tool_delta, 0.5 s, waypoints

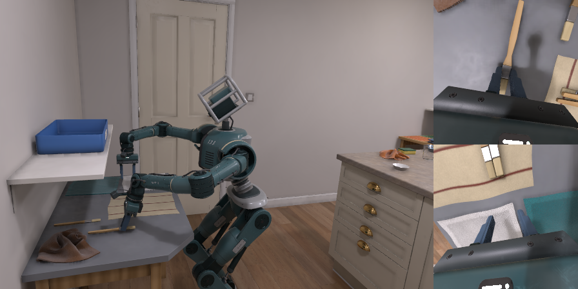R -462 573 1525, 2 99 -10, -96 -1 -28, 50. L -365 645 1125, -33 94 -10, -31 0 95, 19. Base. Camera 1426, 1 24 97, 100 -4 0

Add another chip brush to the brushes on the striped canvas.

R500500500500501500500 L506518463496500512495 B500500500
